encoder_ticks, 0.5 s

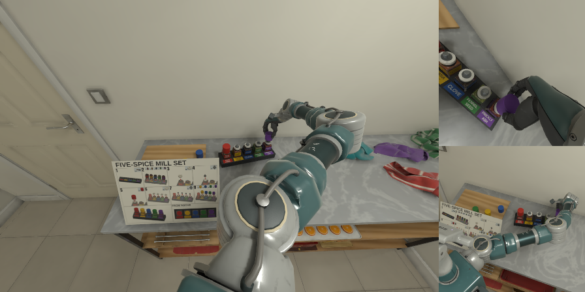R joints 93 123 -116 53 119 -46 -34, 26 -801 151, -12 12 -99, 68 -72 -17, 36, tips 15 21 124, 23 72 126, 5 71 125, -10 43 56, -22 42 51. Torso joints 845. Base. Head -70 45. Camera 76 -85 709, 24 -66 -71, -94 -34 0
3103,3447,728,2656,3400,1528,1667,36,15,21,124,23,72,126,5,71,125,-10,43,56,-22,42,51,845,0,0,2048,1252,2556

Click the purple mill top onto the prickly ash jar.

3141,3443,695,2636,3404,1534,1650,21,21,66,105,20,46,117,5,49,116,-10,43,56,-21,41,52,845,0,0,2048,1252,2556
